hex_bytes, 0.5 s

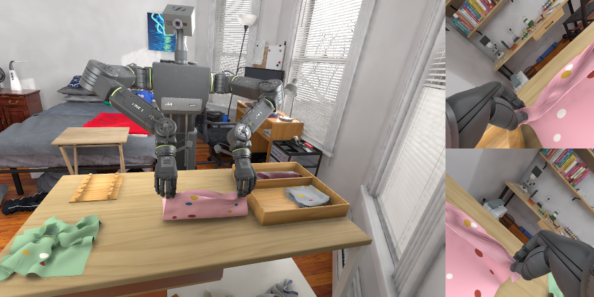R -126 395 583, 2 100 -8, 25 -8 -96, 0, tips 13 31 104, 18 43 106, 3 44 106, -11 38 102, -23 40 92. L 93 409 638, 2 100 -8, -25 8 96, 0, tips 14 -35 103, 19 -47 106, 5 -43 104, -11 -39 102, -23 -40 92. Base. Camera 499, 3 37 93, 100 -8 0

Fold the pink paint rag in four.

8026A88D484A804803FFF8008008008008008008008008008008008008008008008009028C87AC801801FFF800800800800800800800800800800800800800800800800800800
